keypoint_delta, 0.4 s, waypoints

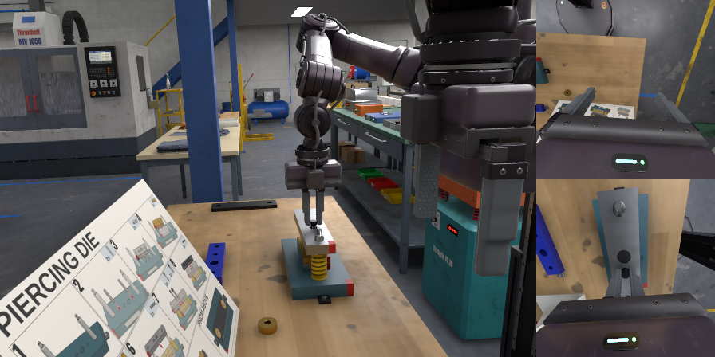R 84 303 821, 0 100 0, 100 0 5, 14. L 154 135 330, 0 100 1, 2 1 -100, 110. Base. Camera 431, -1 25 97, 100 4 0

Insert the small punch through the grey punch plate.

R500508501514499499486500498 L500500500 B500500500
